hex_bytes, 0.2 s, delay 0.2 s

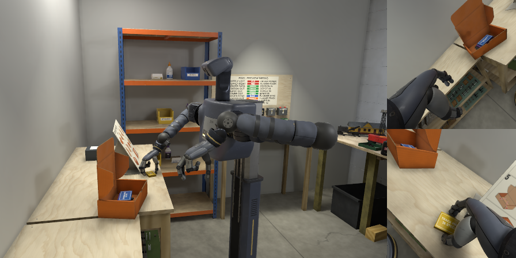R -248 591 1614, 7 98 -20, -88 -3 -47, 55, tips 15 12 124, 24 82 125, 6 83 125, -10 40 66, -22 39 60. L 11 359 951, 0 100 0, 100 0 0, 65, tips 15 -7 124, 23 -87 125, 6 -87 125, -10 -40 66, -21 -39 59. Base. Camera 607, 0 20 98, 100 -1 0

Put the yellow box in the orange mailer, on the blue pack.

8008008008008008007468058477FE8007C98008007C77FD800800800800800800800800800800800800532800800800800800800800800800800800800800800800800800800
